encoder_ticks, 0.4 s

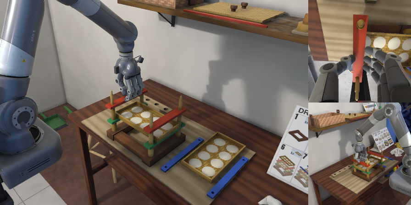R joints -11 20 -10 110 -11 58 75, 557 20 211, 1 0 -100, -3 -100 0, 23, tips 0 -24 176, 30 23 178, 0 22 178, -30 22 178. Torso joints 752. Camera -133 -742 786, 64 56 -52, 66 -75 2
1923,2274,1933,3301,1920,2711,2901,23,0,-24,176,30,23,178,0,22,178,-30,22,178,752

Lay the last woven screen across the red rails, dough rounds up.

1946,2246,1921,3277,1897,2774,2850,49,0,-41,176,30,39,178,0,39,178,-30,39,178,752
